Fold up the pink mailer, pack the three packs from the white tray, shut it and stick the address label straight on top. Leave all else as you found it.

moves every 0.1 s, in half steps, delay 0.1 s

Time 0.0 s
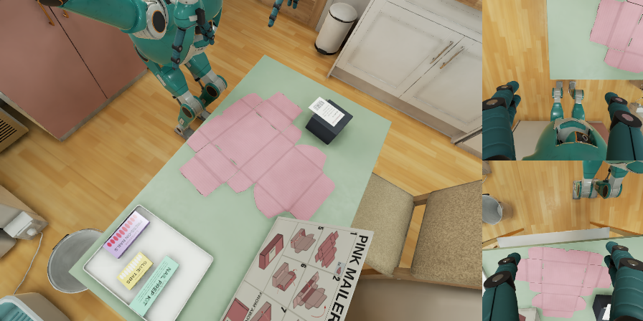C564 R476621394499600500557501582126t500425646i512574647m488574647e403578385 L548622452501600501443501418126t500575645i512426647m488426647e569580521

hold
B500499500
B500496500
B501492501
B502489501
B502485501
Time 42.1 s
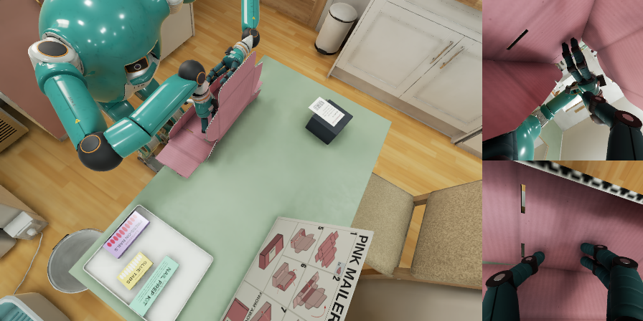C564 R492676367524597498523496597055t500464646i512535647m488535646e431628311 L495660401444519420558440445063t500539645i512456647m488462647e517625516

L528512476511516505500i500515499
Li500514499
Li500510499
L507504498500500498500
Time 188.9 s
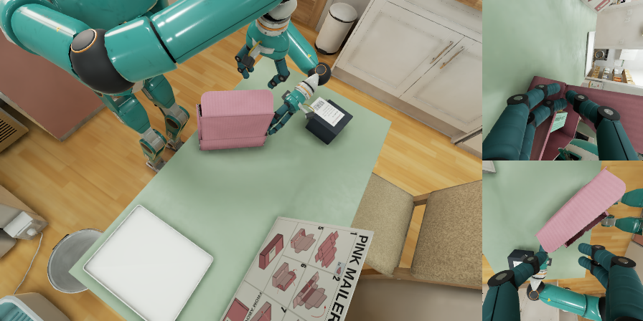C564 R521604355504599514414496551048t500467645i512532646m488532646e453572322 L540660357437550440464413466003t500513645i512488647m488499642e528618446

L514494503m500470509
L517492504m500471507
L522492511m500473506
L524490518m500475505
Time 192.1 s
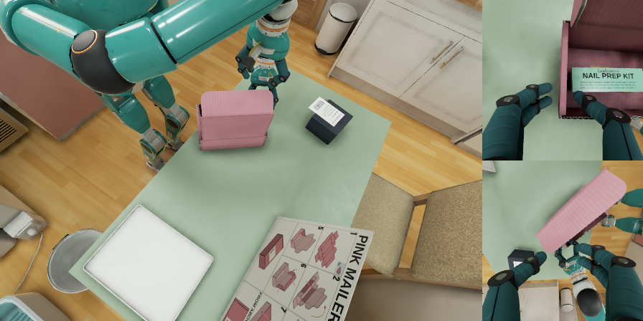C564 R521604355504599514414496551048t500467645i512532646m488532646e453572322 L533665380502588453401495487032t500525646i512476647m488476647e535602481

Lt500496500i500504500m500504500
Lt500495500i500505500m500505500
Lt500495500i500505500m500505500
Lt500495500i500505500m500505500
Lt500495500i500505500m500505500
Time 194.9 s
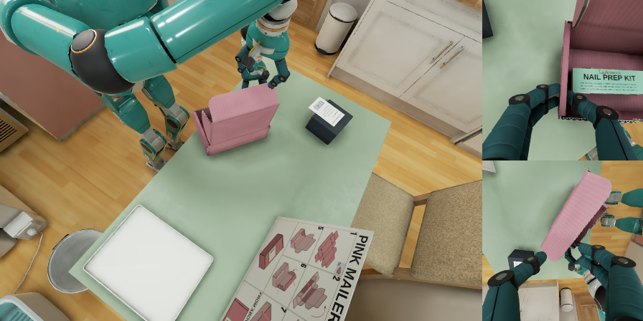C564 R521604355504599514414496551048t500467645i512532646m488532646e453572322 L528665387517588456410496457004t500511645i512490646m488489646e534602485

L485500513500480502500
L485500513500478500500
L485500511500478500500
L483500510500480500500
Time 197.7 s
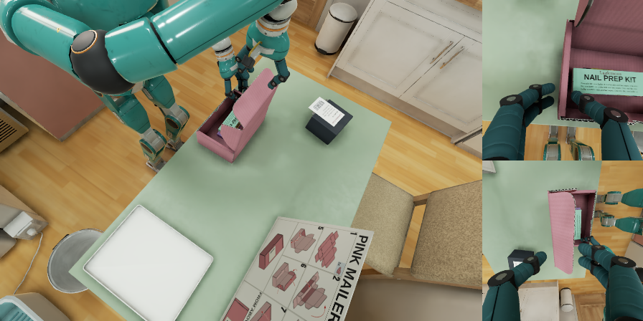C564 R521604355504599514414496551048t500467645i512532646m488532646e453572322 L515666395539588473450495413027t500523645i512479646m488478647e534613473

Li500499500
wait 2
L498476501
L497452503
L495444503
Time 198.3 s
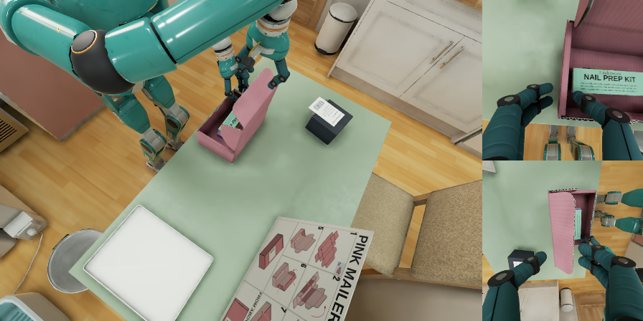C564 R521604355504599514414496551048t500467645i512532646m488532646e453572322 L514662395538588473450495413029t500524645i512477646m488477647e534610473

L499450506500500502500t500496500i500504500m500505500
L518464519491506518500t500489500i500511500m500506500e502462568
L537482536484512533500t500490500
L547490544478514540500t500495500i500505500m500506500
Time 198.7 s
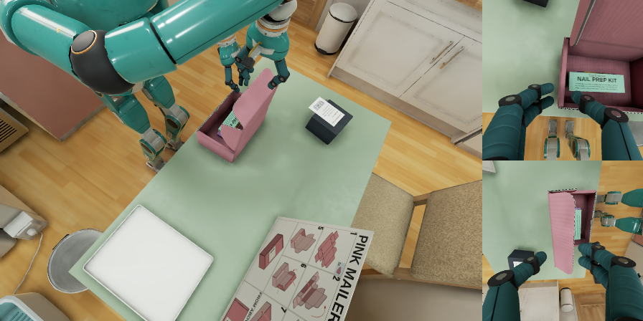C564 R521604354504599514414496551048t500467645i512532646m488532646e453572322 L516653398530590468449487415018t500518645i512483647m488482647e534603486

L549490537476514541500m500503500
L553494517476514541500t500495499i500503499m500505499
L560498500476514541500t500498500i500502500m500503500
L563500493476512541500t500496499i500504499m500504499
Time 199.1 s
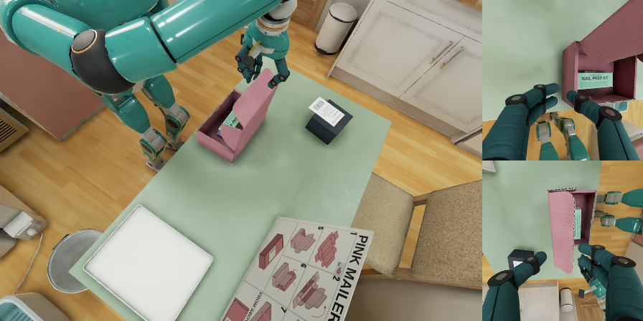C564 R521604355504599514414496551048t500467645i512532646m488532646e453572322 L525652403502588453448461424011t500514645i512487646m488486647e529598505

L564502489476512539500t500501500i500500501m500501500
L568504475479512534500
L571504462481510528500t500502501
L571504453484508525500
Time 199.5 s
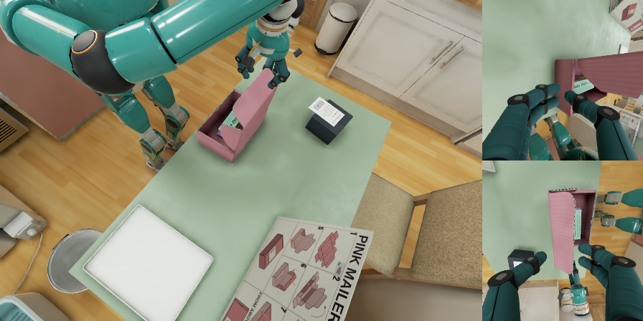C564 R521604355504599514414496551048t500467645i512532646m488532646e453572322 L538652400473576440458435437007t500512645i512488647m488488646e528605505

L567504453489508522500
L557500450493504513500
L547498450
L543498449
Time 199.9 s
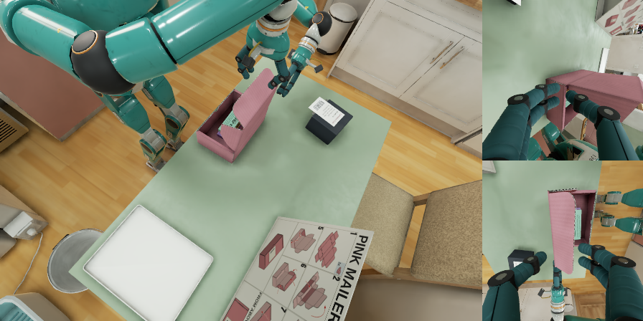C564 R521604355504599514414496551048t500467645i512532646m488532646e453572322 L552652390458564436466423446008t500513646i512488647m488488646e532614487

L542498453
L526500469
hold
hold
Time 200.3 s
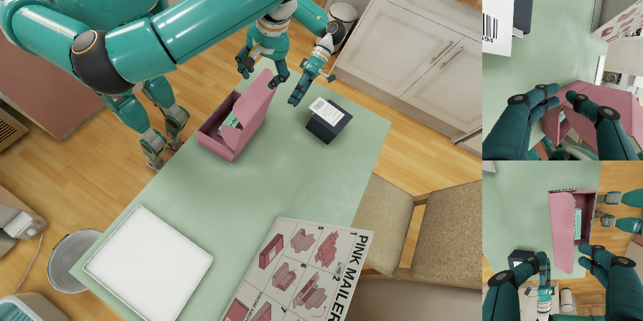C564 R521604354504599514414496551048t500467645i512532646m488532646e453572322 L560651380458564436466423446008t500513646i512488647m488488646e534613472

hold
hold
hold
L486508480498504501500
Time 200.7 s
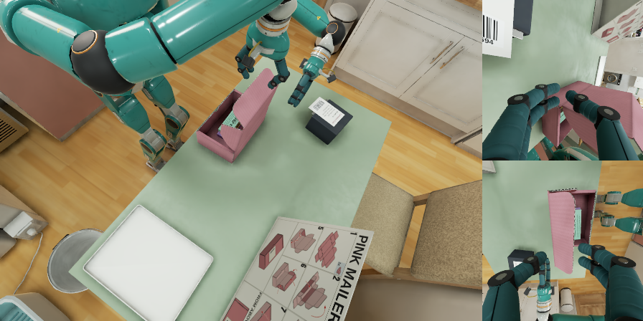C564 R521604355504599514414496551048t500467645i512532646m488532646e453572322 L560651380459564436466423446008t500513646i512488647m488488646e533613473

L471516460493508504500
L461520449492508506500
L462520452493508504500
L462520454493510504500
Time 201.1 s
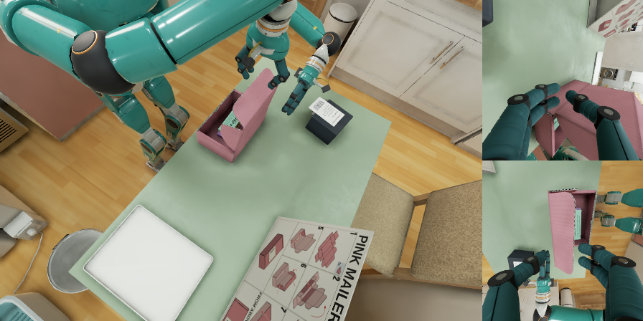C564 R521604354504599514414496551048t500467645i512532646m488532646e453572322 L553655371453560435465420452008t500513646i512488647m488488646e532617466

L463518456492510506500
L463518458492512506500
L464518460493512504500
L464518460493514504500
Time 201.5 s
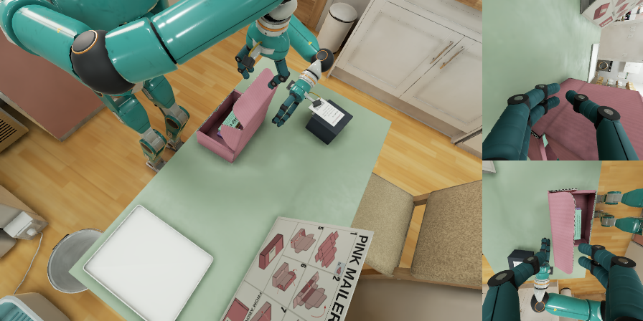C564 R521604355504599514414496551048t500467645i512532646m488532646e454572322 L544659361444554436465416459008t500513646i512488647m488488646e529621456

L464516462494514507500
L463514475497512503500
L465510490498508500500
L480504499500504500500
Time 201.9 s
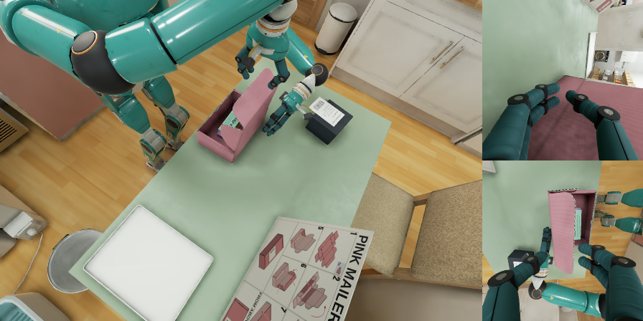C564 R521604354504599514414496551048t500467645i512532646m488532646e453572322 L537662356438550440464414465008t500513646i512488647m488488646e527623449

L493500502
hold
hold
R526508511500504500500i500501500m500501500 L491500504
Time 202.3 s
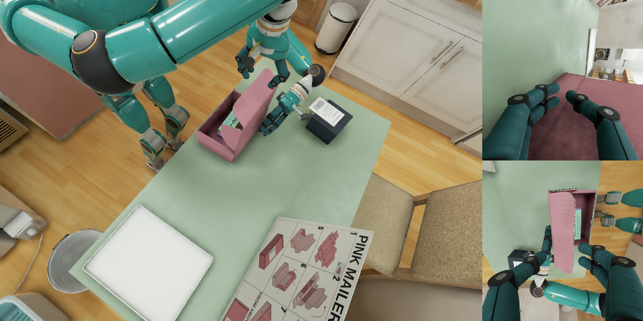C564 R521604355504599514414496551048t500467645i512532646m488532646e453572322 L535662356437550441464414465008t500513646i512488647m488488646e527624450

R551518521500506500500 L483500512
R546534515500504500500 L482502514
R529548501 L487500509
R512550493 L491498504
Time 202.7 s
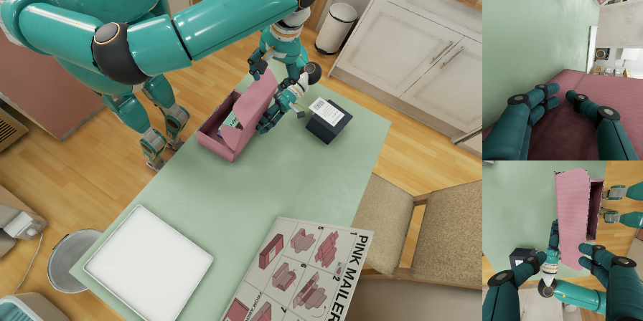C564 R530611357504599514415496553049t500467645i512532646m488533646e459574329 L532662358437550440464414465008t500513646i512488647m488488646e528626455

R500542498t500499500i500501500m500501500
R483530512
R466520521
R461518524t500499500i500501500
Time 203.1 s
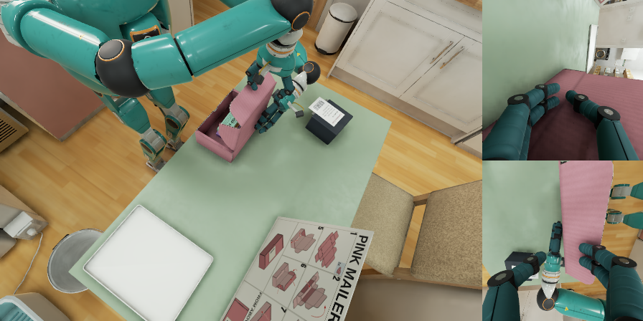C564 R527618359504599514415496553050t500466645i512532646m488533646e457579324 L532662359437550440464414465009t500513646i512488647m488488646e528626456

R464522522
R473530518i500502500
R483534510i500501500
R490536506t500505499i500497500m500497500
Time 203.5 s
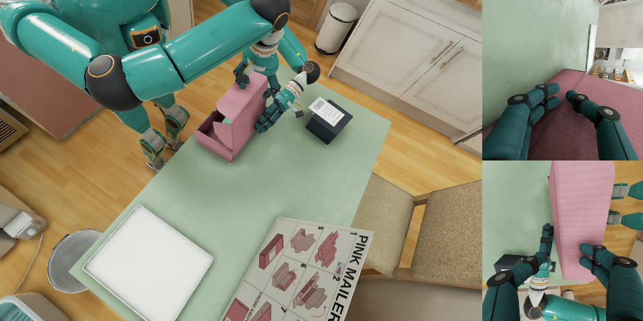C564 R521623362504599514416496553051t500466645i512533646m488533646e455581321 L531662359437550440464413465009t500513646i512488647m488488646e528626456

R497530503t500511498i500492499m500492499
R500518500t500516496i500487498m500488498
R502510499t500514497i500486498m500488498
Rt500493502i500502502m500504501
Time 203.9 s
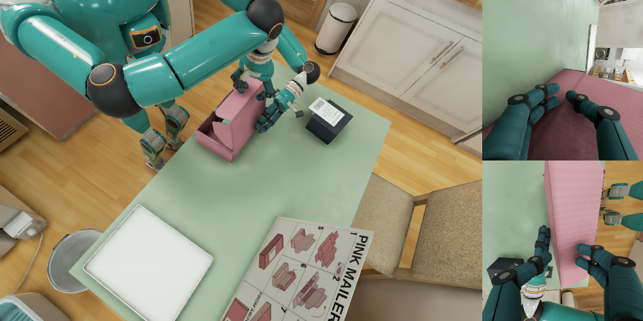C564 R520627363504599514416496553027t500480642i512525644m488523645e454584319 L531662359437550440464414465009t500513646i512488647m488488646e528626456

R502504499t500488503i500507503
Rt500487503i500508503
Rt500495501i500506502
Ri500503501
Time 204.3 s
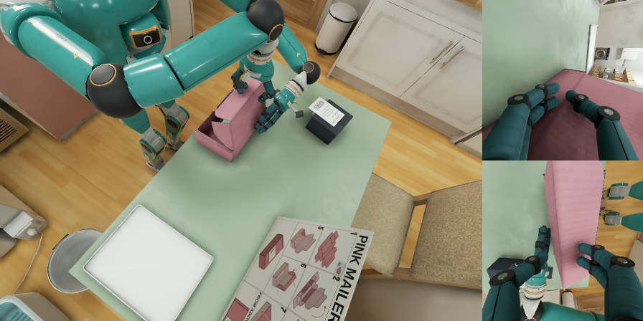C564 R520627363504599514416496553046t500468645i512532647m488530647e454584319 L531662359437550441464414465009t500513646i512488647m488488646e528626456

Ri500501500
hold
Ri500498500
Rt500502500i500498500m500498500
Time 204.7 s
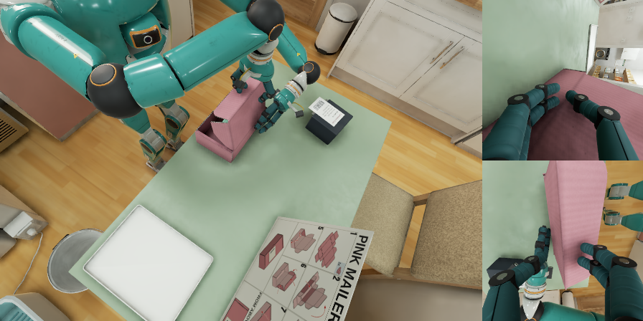C564 R520627363504599514415496553048t500468646i512535647m488530647e454584319 L531662359437550441464414465009t500513646i512488647m488488646e528626456

R490510508497500495500t500505500i500494499m500496500
R473522518492500490500t500505500m500495500
R461530524491500486500
R459530525492500484500i500495500
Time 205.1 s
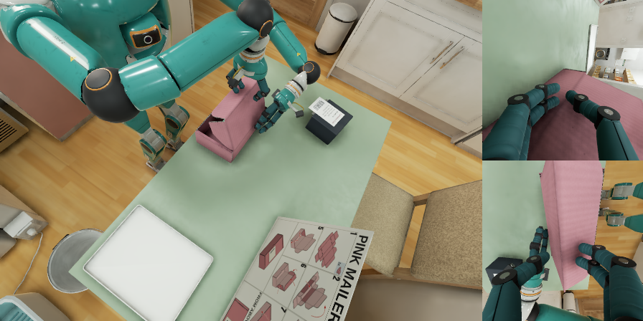C564 R515631367510599510415503553039t500472646i512531646m488526646e451586316 L531662359437550440464413465009t500513646i512488647m488488646e528626456

R462536522488500481500t500502499i500499500m500499500
R464542520483500475500t500506498i500497499m500497499
R466546521482500473500
R469548519482500473500t500504499
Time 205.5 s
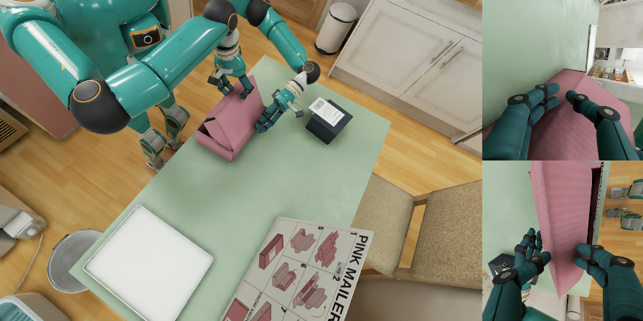C564 R508637371524597501417520552036t500475645i512530646m488526646e448587312 L531662359437550440464413465009t500513646i512488647m488488646e528626456

R473548516482500473500t500503500i500497500m500495499e498512500
R478546513482500473500m500494499
R486532509488500481500i500497500
Ri500496500
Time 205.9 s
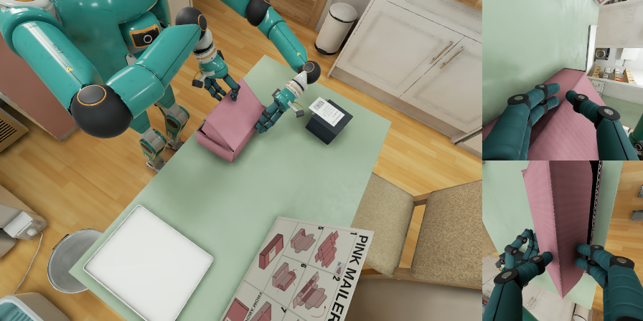C564 R502646374543590490423542548034t500477644i512529646m488526646e447590312 L532662359437550440464413465009t500513646i512488647m488488647e527625456

R502504499499500498500
hold
hold
R505508497492500490500i500497499
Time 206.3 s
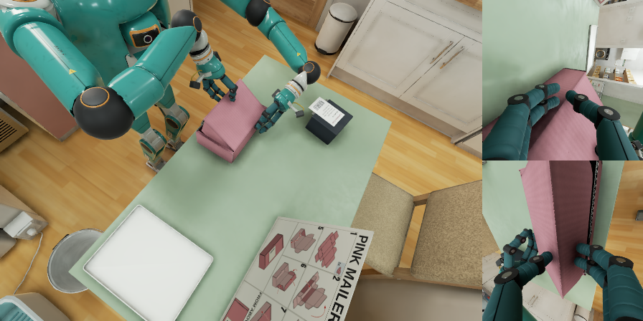C564 R502647375545589489424544547034t500476645i512529646m488525646e447591312 L532662359437550440464414465008t500513646i512488647m488488646e527625456

R503512497486500480500
R500512498488502483500
R500512498491502487500
Rt500502500m500497500
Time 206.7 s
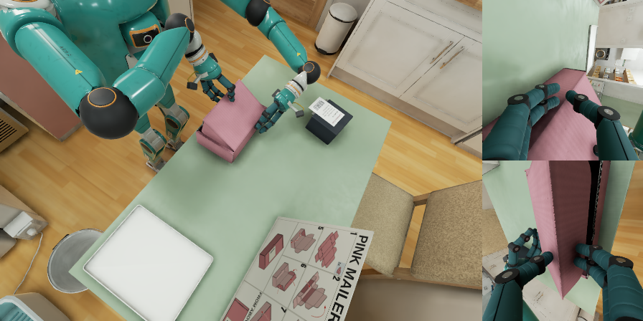C564 R501648375554582483429555544032t500477644i512528646m488524646e448593313 L532662359437550440464414465008t500513646i512488647m488488646e527625456

Ri500499500
Lm500500501
R505504497
R505506497t500501500m500497500
R500516500t500499500i500499500m500498500
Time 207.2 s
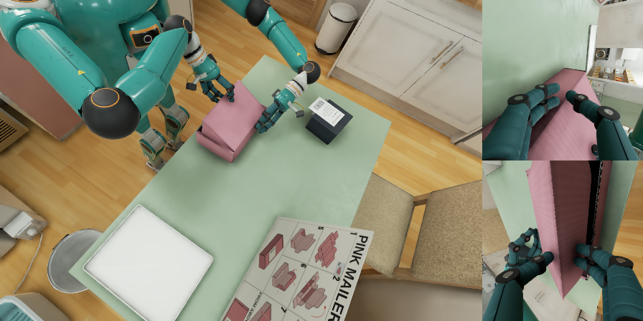C564 R501649375555581482430557543031t500478644i512528646m488525646e449594314 L532662359437550440464414465008t500513646i512488647m488488647e527625456

R495526503i500499500m500499500 L498502500
R493528504501500504500i500499500m500499500
R493524502505500512500i500501500m500500499 Lm500499500
R495514503512500519500t500499500i500502500m500502500e494496492
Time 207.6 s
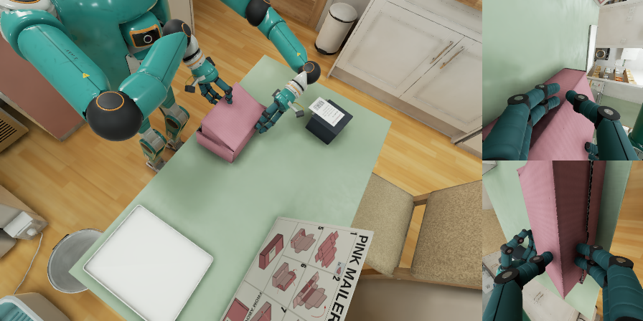C564 R499653376553583483429555544033t500477644i512528646m488525647e449597314 L532662359437550440464414465008t500513646i512488647m488489647e527625456

R495502503516500527500t500497500i500504500m500504500
R495498503520500529500t500496500i500505500m500505500 Lm500498500
R495498503520500529500t500491501i500505500m500506500
R496500501520500529500t500490501i500502500
